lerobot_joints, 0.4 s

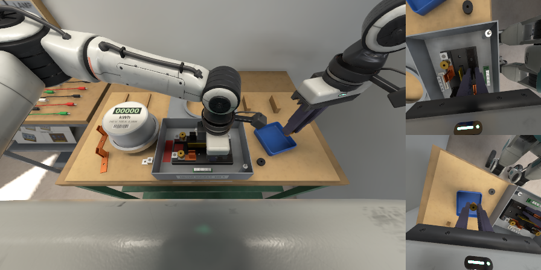R joints 114 64 -106 123 102 -89 -138, 373 -268 141, 1 0 -100, -27 96 0, 22. L joints 95 8 -99 109 93 -81 11, 325 -32 62, 0 0 -100, -100 0 0, 12. Torso joints 338. Base. Head 0 57. Camera 140 0 473, 54 0 -84, 0 -100 0
{"right_j1.pos": 113.7, "right_j2.pos": 63.7, "right_j3.pos": -105.7, "right_j4.pos": 122.6, "right_j5.pos": 101.5, "right_j6.pos": -89.0, "right_j7.pos": -138.2, "right_grip.pos": 17, "left_j1.pos": 95.4, "left_j2.pos": 7.6, "left_j3.pos": -98.8, "left_j4.pos": 108.7, "left_j5.pos": 92.5, "left_j6.pos": -80.8, "left_j7.pos": 10.5, "left_grip.pos": 9, "t1.pos": 337.5, "forward.pos": 0.0, "left.pos": 0.0, "turn_left.pos": 0.0, "pan.pos": -0.1, "tilt.pos": 57.4}

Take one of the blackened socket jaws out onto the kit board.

{"right_j1.pos": 113.6, "right_j2.pos": 63.7, "right_j3.pos": -105.7, "right_j4.pos": 122.7, "right_j5.pos": 101.4, "right_j6.pos": -88.9, "right_j7.pos": -138.1, "right_grip.pos": 0, "left_j1.pos": 99.9, "left_j2.pos": 9.1, "left_j3.pos": -94.8, "left_j4.pos": 109.5, "left_j5.pos": 98.1, "left_j6.pos": -83.8, "left_j7.pos": 9.6, "left_grip.pos": 0, "t1.pos": 338.6, "forward.pos": 0.0, "left.pos": 0.0, "turn_left.pos": 0.0, "pan.pos": -0.1, "tilt.pos": 57.3}
